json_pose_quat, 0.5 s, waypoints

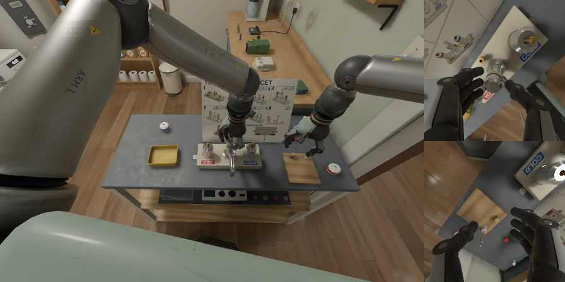R 543 -246 159, -1 0 -100, 56 83 0, 59, tips 0 -39 145, 23 37 146, 0 38 147, -23 37 147. L 542 12 129, 5 3 -100, -72 -69 -6, 38, tips 0 28 145, 23 -27 147, 0 -28 147, -23 -27 147. Base. Head 11 53. Camera 129 12 679, 59 12 -80, 19 -98 0
{"right": {"position": [0.543, -0.246, 0.159], "rotation": [0.003, -0.292, -0.956, -0.001], "gripper": 0.059, "thumb": [0.000, -0.039, 0.145], "index": [0.023, 0.037, 0.146], "middle": [0.000, 0.038, 0.147], "ring": [-0.023, 0.037, 0.147]}, "left": {"position": [0.542, 0.012, 0.129], "rotation": [0.025, -0.919, 0.394, -0.018], "gripper": 0.038, "thumb": [0.000, 0.028, 0.145], "index": [0.023, -0.027, 0.147], "middle": [0.000, -0.028, 0.147], "ring": [-0.023, -0.027, 0.147]}, "base": [0.000, 0.000, 0.000], "head": [0.193, 0.926]}

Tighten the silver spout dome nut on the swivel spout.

{"right": {"position": [0.543, -0.245, 0.159], "rotation": [0.003, -0.292, -0.956, 0.000], "index": [0.023, 0.038, 0.147], "middle": [0.000, 0.038, 0.146], "ring": [-0.023, 0.038, 0.147]}, "left": {"position": [0.544, 0.012, 0.128], "rotation": [0.025, -0.989, -0.144, -0.002], "thumb": [0.000, 0.029, 0.145]}}
